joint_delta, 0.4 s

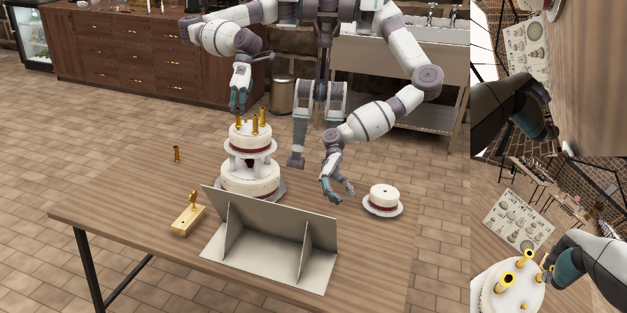R joints 86 55 -74 107 48 -75 57, 751 -267 1120, 5 -6 -100, 100 -7 6, 7, tips 22 41 153, 30 64 154, 6 73 155. L joints 72 31 -102 88 -15 -68 45, 785 143 816, 59 64 -50, -77 63 -9, 62, tips 21 -17 153, 30 -99 154, 5 -100 154. Torso joints 550. Base. Camera 2127 46 1750, -84 -20 -51, -23 97 -1

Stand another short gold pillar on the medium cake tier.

R494500494498492509505493t499507498i500498499m500493497 L499500500499500500500501t500500500i500500500 B500500500
